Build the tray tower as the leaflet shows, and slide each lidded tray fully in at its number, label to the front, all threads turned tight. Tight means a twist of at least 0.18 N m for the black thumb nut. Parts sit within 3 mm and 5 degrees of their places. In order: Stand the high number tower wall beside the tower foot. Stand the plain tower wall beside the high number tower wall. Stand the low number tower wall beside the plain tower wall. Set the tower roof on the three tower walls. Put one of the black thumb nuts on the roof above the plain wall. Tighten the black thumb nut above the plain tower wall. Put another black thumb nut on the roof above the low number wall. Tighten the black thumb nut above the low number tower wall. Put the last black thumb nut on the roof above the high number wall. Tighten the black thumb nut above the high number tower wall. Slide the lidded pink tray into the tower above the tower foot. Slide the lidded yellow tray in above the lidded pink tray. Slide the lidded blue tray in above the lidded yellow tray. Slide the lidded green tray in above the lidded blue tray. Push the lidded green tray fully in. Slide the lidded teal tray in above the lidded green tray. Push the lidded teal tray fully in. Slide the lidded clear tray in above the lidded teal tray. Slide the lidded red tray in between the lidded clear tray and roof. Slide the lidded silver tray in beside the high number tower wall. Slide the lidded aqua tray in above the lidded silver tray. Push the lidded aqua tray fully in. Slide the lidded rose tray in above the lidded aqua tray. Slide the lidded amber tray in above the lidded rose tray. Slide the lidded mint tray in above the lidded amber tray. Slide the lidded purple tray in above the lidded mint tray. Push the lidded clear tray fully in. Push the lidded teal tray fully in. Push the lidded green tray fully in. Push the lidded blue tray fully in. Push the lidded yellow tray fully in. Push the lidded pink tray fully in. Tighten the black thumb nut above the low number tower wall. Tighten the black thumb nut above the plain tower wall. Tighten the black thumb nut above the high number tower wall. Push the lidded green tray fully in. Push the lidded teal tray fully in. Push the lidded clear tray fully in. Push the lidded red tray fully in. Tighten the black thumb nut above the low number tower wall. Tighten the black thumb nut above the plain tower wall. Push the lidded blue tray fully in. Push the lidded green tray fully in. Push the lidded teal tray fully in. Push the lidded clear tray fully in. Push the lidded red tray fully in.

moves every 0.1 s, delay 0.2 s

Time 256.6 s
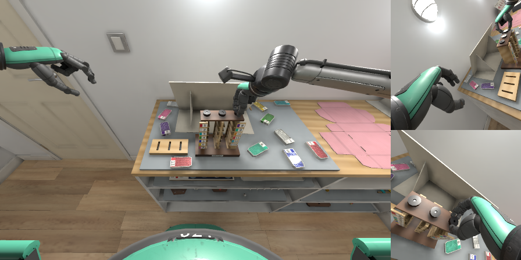C548 R537578344499600500516500599019t514529624i524562626m506564625r490542557l478542551e610529278 L412551342522594527439534428042t515482625i524424626m506424625r490460566l479461560e370533234 E500545

Rt500499500i500502500m500501500l500500501
Rt501498500i500502500m500502500
Rt500498500i500503500m500502500
Rt500496500i500507500m500505500r499499502l500500501
Rt500496500i500507499m500504500r499500504
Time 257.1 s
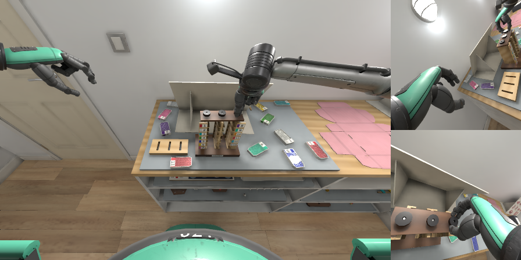C548 R537578344500600500542500591023t514527624i524564626m506566625r491542557l478541552e605529284 L412551342522594527439534428042t515482625i524424626m506424625r490460566l479461560e370533235 E500545

Rt501497500i500505499r499499503l501498504
Ri500501500r500499506l500499503
R500500500501495500500
R500500500501475500500r500500504l501498503
R501500500500456500500r500500502l501499503e525502471
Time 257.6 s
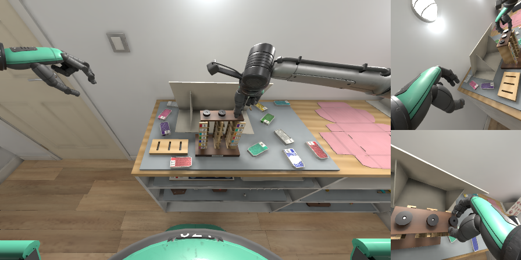C548 R537578344500600500542500591033t515523624i524572625m506571625r490540561l478540555e605529283 L412551342522594526439534428042t515482625i524424626m506424625r490460566l479461560e370533234 E500545

R502499500500447500500r500500502l501499503
R502498500501446501500
R502501500501448501500
R501499501502451501500
R500499501501452501500
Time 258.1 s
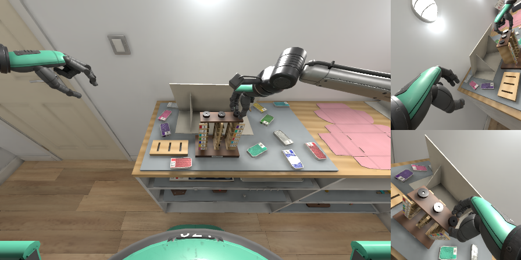C548 R537580344501600499470501595033t515523624i524571626m506571625r490540566l479539559e615532272 L412553343522594526439534428042t515482625i524424626m506424625r490460566l479461560e369533235 E500545

R500498501501452501500
R501499501500451501500e489504517
R501500501500448501500
R500500501501446501500t500505500i500494500m500495500
R499500500501445500500
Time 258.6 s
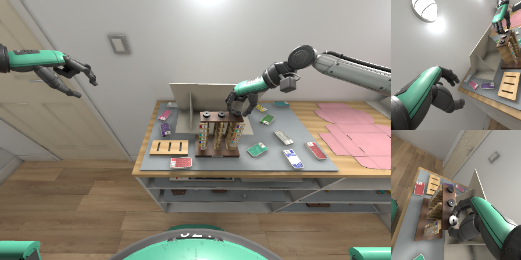C548 R538579344501600500403501526033t515523624i524571626m506571625r490540566l479539559e612535276 L412552343522594527439534428042t515482625i524424626m506424625r490460566l479461560e370533235 E500545

R499500499501445500500i500494500m500495500e464500534
R500500499501445500500t500504500i500499500m500495500
R500500500500457499500t500504500m500497500
R500501500500479499500m500500499
R501501500500507499500t500503499i499496499m500498499
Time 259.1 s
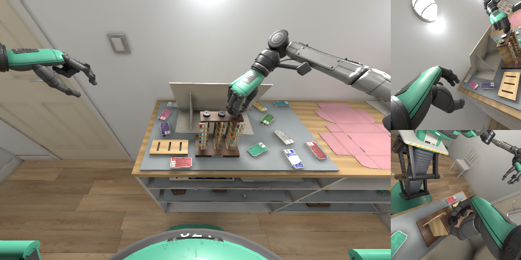C548 R538579344499600500421499439023t515528624i524566626m506566626r490540566l479539559e597536290 L412552343522594527439534428042t515482625i524424626m506424625r490460566l479461560e370533234 E500545

R502500499500533499500t500506498i499494498m500496498r500500498l500501498e527499481
R502499499499549499500t501510497i499492498m500493498r500500497l501500497
R501499499499555500500m500494498l501500497
R500499500500555500500i499494499r500500497l501500498e536496463
R500499500500555500500r500500497l500500498
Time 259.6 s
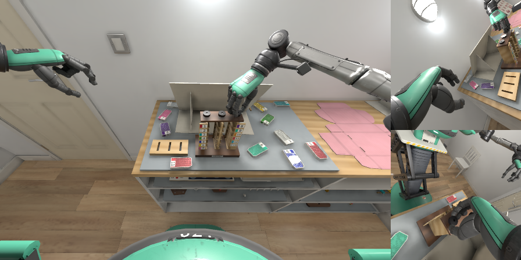C548 R538579344501600500409501459020t514530624i524564625m506565625r490540565l479539557e601536287 L412552343522594526439534428042t515482625i524424626m506424625r490460566l479461560e370533234 E500545

R500499500500554501500l500500498
R500499500500551501500t502510497r500500497l500500498
R500499499500548501500
R499499499500547500500r500501497l500501498e504489493
R499500500500548500500
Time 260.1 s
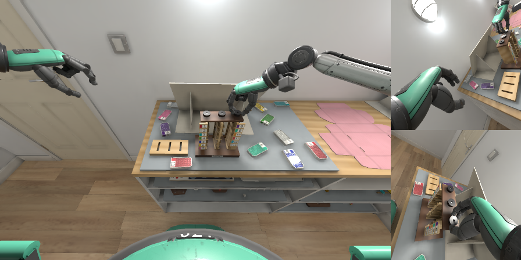C548 R537579344501600499416501554020t514530624i524564626m506564625r490540561l479539554e615534271 L412552343522594526439534428042t515482625i524424626m506424625r490460566l479461560e370533235 E500545

R498500500500551500500
R498500500499554500500r499501498l500501499
R499500500499555500500
R499500500500552500500e470492534
R499499500500535499500t503510497r500502499l500501499
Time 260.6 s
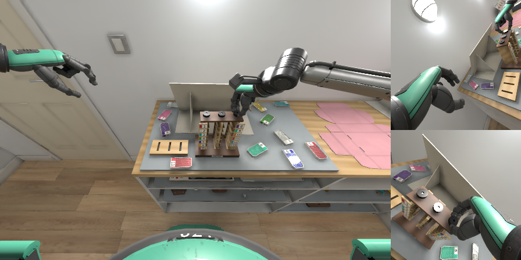C548 R537579344499600499502501600020t514529624i524564626m506564625r490541557l479541552e610530277 L412552343522594527439534428042t515482625i524424626m506424625r490460566l479461560e370533235 E500545

hold
Rt503509498i499496499m500496499
Rt502507499i499497499m500497499
hold
hold
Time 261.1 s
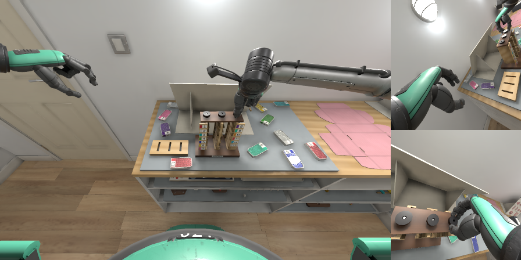C548 R537579344500600501541500591020t515529624i524564626m506564625r490543556l478542551e605528283 L412552343522594526439534428042t515482625i524424626m506424625r490460566l479461560e370533234 E500545

Rt501504499i500498500m500498500
Rt500501500i500499500m500499500
Rt500499500i500501500m500501500
Rt500498500i500502500m500502500
Rt500498500i500503500m500503500
Rt500497500i500503500m500503500
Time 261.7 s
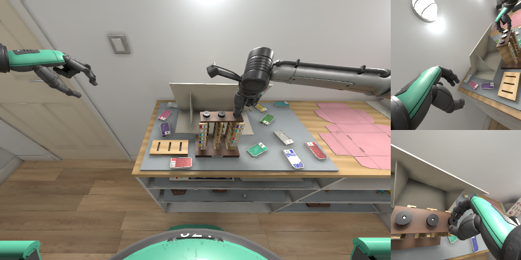C548 R537579344500600500541500591023t515527624i524565626m506565625r490543556l478542551e605528284 L412552343522594527439534428042t515482625i524424626m506424625r490460566l479461560e370533235 E500545

Rt500496500i500505500m500505500r500499502l500499501
Rt500497500r500498506l501498505
Rr500499505l500498504
Rr500499503l500500504
R500500500500490500500r500500502l500499504
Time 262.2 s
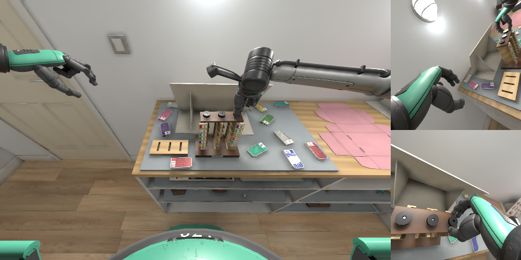C548 R537579344500600500541500591032t515523624i524571626m506570625r490541560l478540554e605528284 L412552343522594527439534428042t515482625i524424626m506424625r490460566l479461560e370533235 E500545

R501500500500469500500r500500502l501499504
R502499500500453500500i500499500r500500502
R502499499501446501500r500500502
R501499500501446501500r500500502l500500501
R501499501501449501500r500500502e511503484
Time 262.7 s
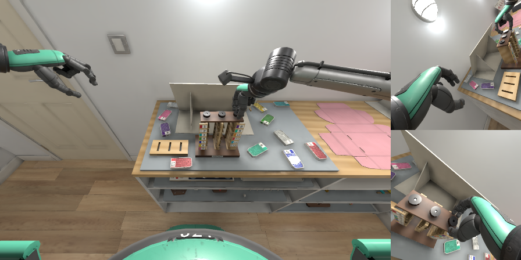C548 R537579344501600499493501600033t515523624i524571626m506571625r490541563l479539559e611530276 L412552343522594527439534428042t515482625i524424626m506424625r490460566l479461560e370533235 E500545

R501499501501452501500
R501499502501453501500r500499501
R500498501501452501500
R500500500501450501500
R500500500501447501500t500502500i500497500m500498500e479505528
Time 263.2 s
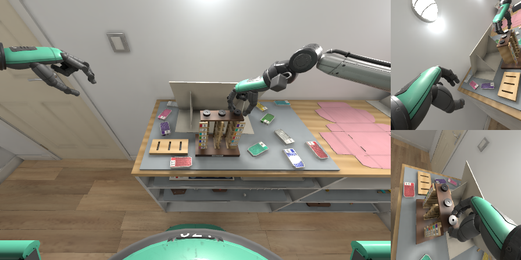C548 R538578344501600500412501547033t515523624i524570626m506571625r490540566l478539560e615532271 L412551342522594527439534428042t515482625i524424626m506424625r490460566l479461560e370533234 E500545

R500500500501445500500t500505500i500493500m500495500
R500500501501445500500t500505500m500495500
R500502500500445500500t500505500i500499500m500495500e461502536
R500501500500447499500t500504500i500501499m500494500
R500500500501464499500t500504500m500494500
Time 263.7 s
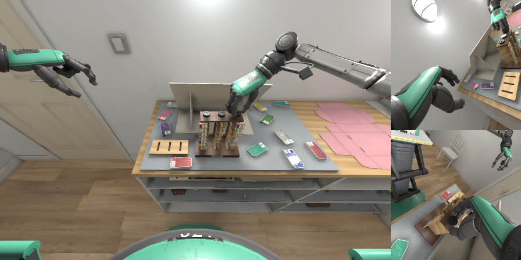C548 R538579344499600500408499460024t515527624i524566626m506566626r490540566l478539560e604536284 L412552343522594526439534428042t515482625i524424626m506424625r490460566l479461560e370533235 E500545

Rt500504500m500500499
R502500499500515499500t500504499i499496500m500499499
R502500499499540499500t500508498i499494499m500496498r500500498l501501498e531499477
R502500499499552500500t501510496i499492498m500493497r500500497
R501500499500555500500l501501497
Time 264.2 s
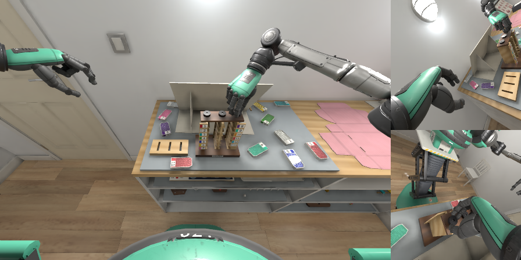C548 R538579344500600500421500439020t514530625i524566626m506564626r490540566l478539560e595536292 L412552343522594526439534428042t515482625i524424626m506424625r490460566l479461560e370533234 E500545

R500499500500556500500t503510497i499494499r500500497e534495464
R500499500500555501500i499495499m500494498r500500497l500500498
R500499499500553501500l500500498
R500499499500550501500r500500497l500500498
R499499499500548501500e508491487
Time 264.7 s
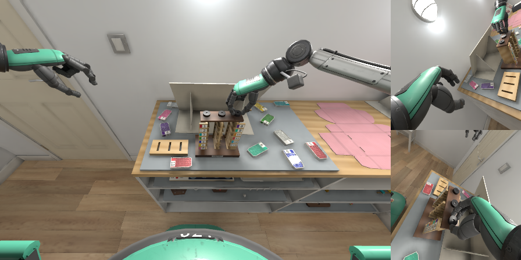C548 R538579344501600500406501534018t514531624i524565625m506563625r490540561l479540556e613534275 L412552343522594526439534428042t515482625i524424626m506424625r490460566l479461560e370533235 E500545

R499499499500546501500m499495498r500501497l500501498
R499499499500547500500
R498500500499550500500e491501515
R498500500499553500500r500501498l500501498
R498500500499555500500
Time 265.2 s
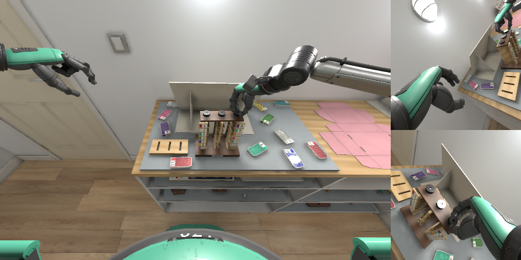C548 R537579344500600500467500594018t514530624i524565625m506563625r490541558l478541553e616530269 L412551343522594527439534428042t515482625i524424626m506424625r490460566l479461560e370533235 E500545

R498500500500550499500t502507498i499496499m500497499r500501499
R499499500500530499500t501502500i500499500m500499500r500500501l500499501
R500499500499511499500t500499500i500501500m500501500r500499501
Rt500499500i500502500m500502500
Rt500499500i500502500m500502500
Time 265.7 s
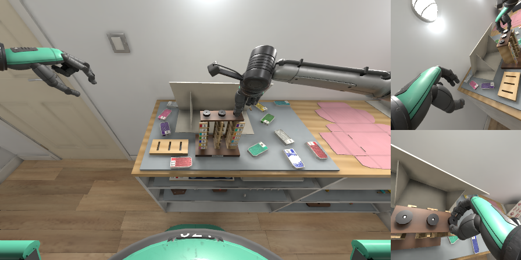C548 R537578344500600500542500591020t514529624i524565626m506563625r491541557l478541552e605530283 L412551342522594526439534428042t515482625i524424626m506424625r490460566l479461560e370533234 E500545

R500500499t500498500i500503500m500503500
Rt500495500i500504500m500505500r500500502l501500502
Rt501496500m500505500r500500504l501498503
Rt501497500r500499504l501499505
Rm500502500r500500506
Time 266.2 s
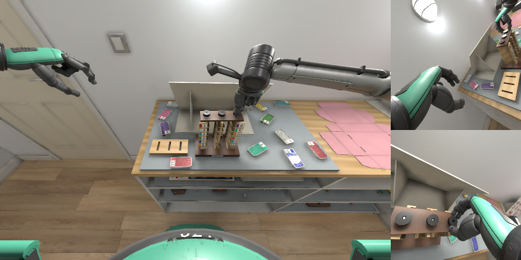C548 R537578344500600500542500591030t514524624i524570625m506569625r491541559l479540554e605530284 L412551342522594526439534428042t515482625i524424626m506424625r490460566l479461560e370533234 E500545

R501500500500495500500l500500503
R501500500500475500500t500499500e517498482
R501500500501456501500r499500502l500500502
R502499500501447501500
R502500500501446500500
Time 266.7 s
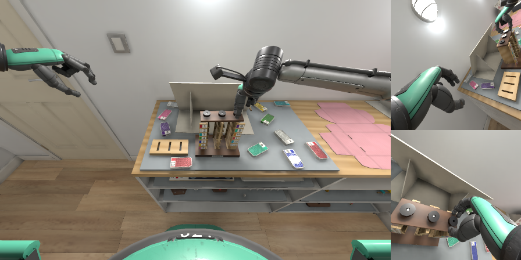C548 R537579344500600499518501598032t515523624i524571625m506570625r491540565l479539558e608530281 L412552343522594526439534428042t515482625i524424626m506424625r490460566l479461560e370533234 E500545

R501498501501448501500
R500498501501451501500
R500499501501452501500e501502499
R501499501501453501500
R501499501501451501500
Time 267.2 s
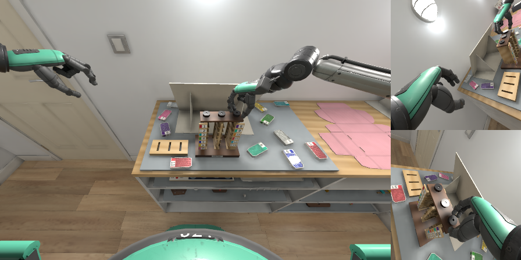C548 R537579344501600499431501572033t515523624i524571625m506570625r490540566l479539560e616533269 L412552343522594526439534428042t515482625i524424626m506424625r490460566l479461560e370533235 E500545

R500500501501448501500
R500500501501446501500t500505500i500495500m501496500
R500500500501445500500e468503535
R500500500501445500500i500494500m500496500
R500500499501445499500t500504500m500496500
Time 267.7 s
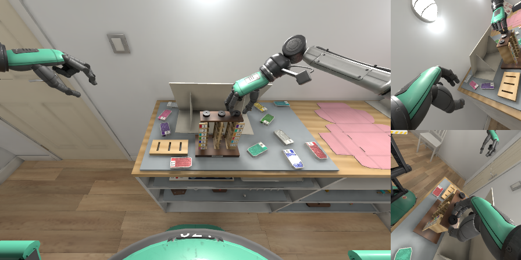C548 R538579344500600500401500486029t515525624i524569626m506569625r490540566l479539560e609536279 L412552343522594527439534428042t515482625i524424626m506424625r490460566l479461560e370533234 E500545

R500501499500457499500t500504500i500499499m500496500e466497525
R500501500500479499500t500504500m500501500
R501500500500507499500t500502499i499497499m500499499
R501500500500533499500t500506498i499494499m500497498r500500498l500500498
R502500499499549500500t500509497i499492499m500493498r500500497l501500497e538501470
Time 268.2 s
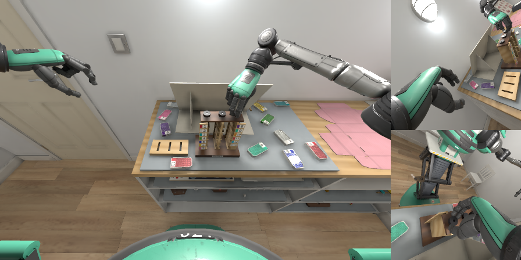C548 R538579344499600500432500427022t515530625i524566625m506566625r490540566l479539560e593536293 L412552343522594526439534428042t515482625i524424626m506424625r490460566l479461560e370533234 E500545

R501499500499554500500t501510497i499495499
R500499500500555500500r500500497l501501497
R500500500500556500500t502509498r500500497e531493464
R500499500500554501500l500500498
R500499500500551501500r500500497l500500498
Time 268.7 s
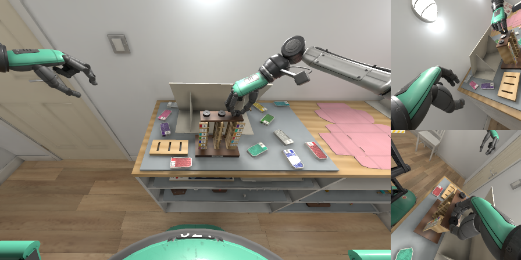C548 R537579344501600500400501508019t514530624i524563625m507565625r490540562l479540556e609536280 L412552343522594527439534428042t515482625i524424626m506424625r490460566l479461560e370533235 E500545

R500500500500548500500
R500500500500547500500r500501497l500501498
R499500500500548500500
R499500500500551500500e491492513
R499500500500553500500m499495498r500501498l500501498
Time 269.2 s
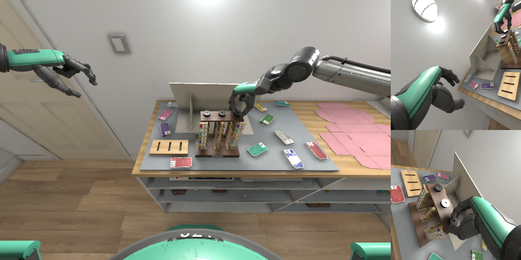C548 R537579344500600499446501584019t515530624i523563625m507565625r490540558l478541553e616532269 L412552343522594527439534428042t515482625i524424626m506424625r490460566l479461560e370533235 E500545

R499500500499555500500
R499500500499553500500e470493535
R499500500500535500500r500502499
hold
hold
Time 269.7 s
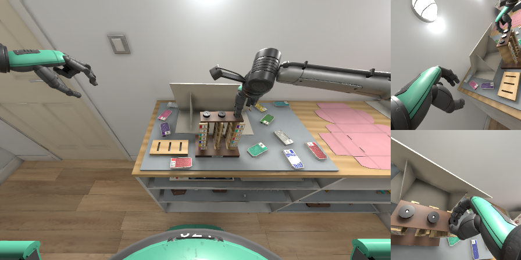C548 R537579344500600500537500593019t515530624i523563625m506565625r490542556l478542551e607529281 L412552343522594526439534428042t515482625i524424626m506424625r490460566l479461560e370533234 E500545

hold
Rt501508498i500497499m500497499
Rt500503500i500499500m500499500
R500499500t500499500i500501500m500501500
Rm500501500
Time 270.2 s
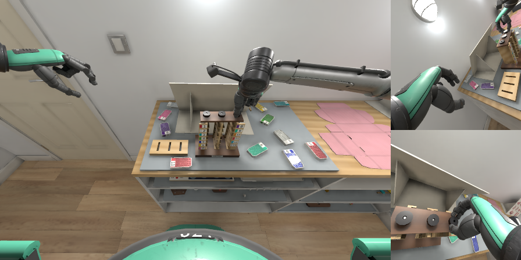C548 R537579344500600500541500591019t515530624i524563625m506565625r490543556l478542551e605528283 L412552343522594527439534428042t515482625i524424626m506424625r490460566l479461560e370533235 E500545

Rt500498500i500502500m500502500
Rt500498500i500502500m500502500
Rt500496500i500504500m500504500
Rt500496500i500504500m500502500r500499502l500499501
Ri500504500m500502500r500498504l500498504
Rt500498500r500497505l501497504
R501500500500498500500r500499506l501499505
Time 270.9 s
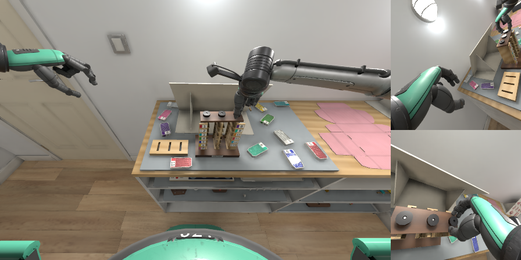C548 R537579344500600500541500591030t515524624i524569625m506570625r490543557l478541551e605528283 L412552343522594527439534428042t515482625i524424626m506424625r490460566l479461560e370533235 E500545

R501500500500480500500
R501500500500459500500r500500504l500500503
R502499499501448500500
R502499500501446500500r500500502l500500502e523505470
R501499501501448501500
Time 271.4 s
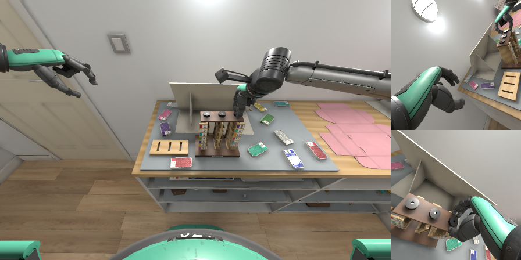C548 R537579344500600499503501600032t515523624i524570625m506570625r490541564l478539558e610530278 L412552343522594526439534428042t515482625i524424626m506424625r490460566l479461560e370533234 E500545

R500499501501450501500r500500501
R500498501502452501500
R501499501501452501500
R501499501500451501500e489504517
R500499501501449501500
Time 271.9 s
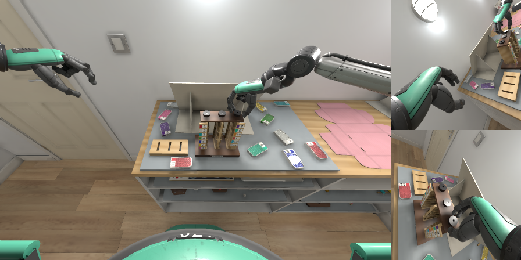C548 R537579344501600500421501562032t515523624i524570625m506570625r490540566l478539559e616532269 L412552343522594527439534428042t515482625i524424626m506424625r490460566l479461560e370533234 E500545

R500499501501446501500t500505500i500496500m500496500
R500500500501445500500
R500500500501445500500t500505500i500496500m500496500e464502535
R500501500500445500500t500504500i500501500m500496500
R500500499500454500500t500504500m501500500
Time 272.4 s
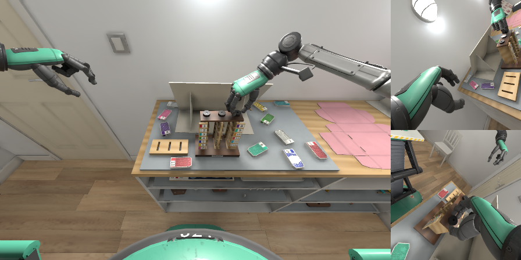C548 R538579344500600501405500470025t515527624i524568625m506567625r490540566l478539559e606536282 L412552343522594527439534428042t515482625i524424626m506424625r490460566l479461560e370533234 E500545

R500501499500475499500t500504500
R500500500500500499500t500502500i500498500m500499500e499496501
R501500500500528499500t501504499i500495500m500496499r500500498l501500499e522497485
R501500499500547500500t501503499i500496500r500500497l501500497
R501499499500554500500t501505498
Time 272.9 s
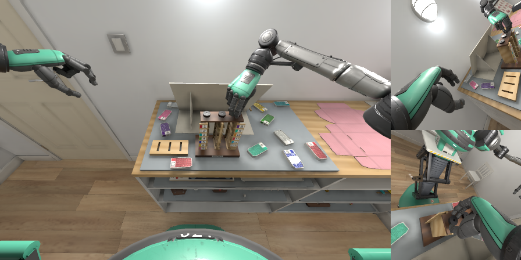C548 R538579344500600500426500432022t515530625i524568625m506566625r490540566l478539559e593536293 L412552343522594526439534428042t515482625i524424626m506424625r490460566l479461560e370533234 E500545

R501499499499556500500t501506498i499498499r500500497e537496463
R500499500500556501500t502507498i499497499m499496499r500500497l500500498
R500499500500554501500t502507498i499496499l500500498
R499499500500551501500t502508498m500495498r500500497l500501498
R499499499500549501500t501509498i499495499m500495498l501501498
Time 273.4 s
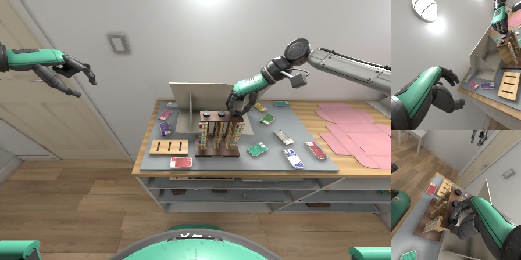C548 R538579344501600499406501534020t515531624i524567625m506565625r490540561l479540555e614534273 L412552343522594527439534428042t515482625i524424626m506424625r490460566l479461560e370533235 E500545

R499499499500547500500t501510497i499494498m500495498r500501497l500501498e505491491
R499499500500546500500l500501498
R499500500500548500500e495499509
R499500500499552500500r499501498l500501499
R499499500499554500500
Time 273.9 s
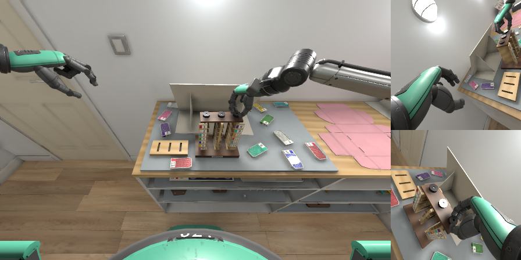C548 R537580344500600500458500591019t514531624i523566625m506565625r491541558l479541552e616531269 L412553343522594526439534428042t515482625i524424626m506424625r490460566l479461560e370533235 E500545

R499499501500555500500i500496499
R499499501500541499500t501505499i500498500m500498500r501500500
R499499500500520499500t500499500i499500500m500500499r501500501
Ri500501500m500501500
Rt500498500i500502500m500502500
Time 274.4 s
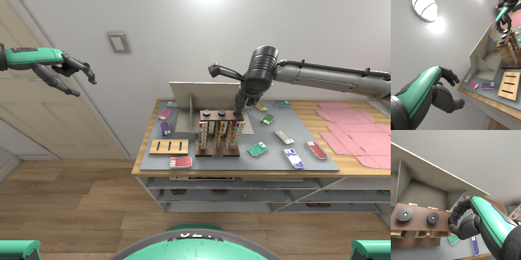C548 R537578344500600501541499591020t514530624i524566625m506565625r491542557l478542551e605530283 L412552342522594526439534428042t515482625i524424626m506424625r490460566l479461560e370533234 E500545

Rt500498500i500503500m500502500
Rt500497500i500504500m500504500
Ri500501500
hold
Rt501498500r499499502l500499502
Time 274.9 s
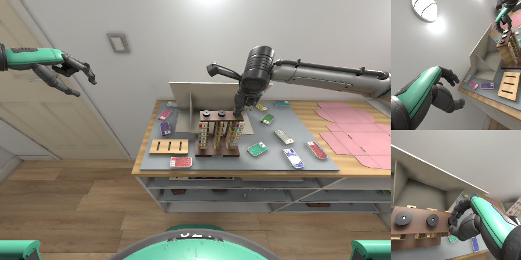C548 R537578344500600501542500591027t514527624i523570625m506568625r491542557l478542551e605530284 L412551343522594527439534428042t515482625i524424626m506424625r490460566l479461560e370533235 E500545

Rt501498500i500501500m500501500l500499503
R501500500500486500500t501497500r499499506l501498505
R501500500500464500500l500499503e523501475
R502499500500450500500r500500503l500500503
R502499499501446501500r500500502l500500502
R501499500501447501500r500500502
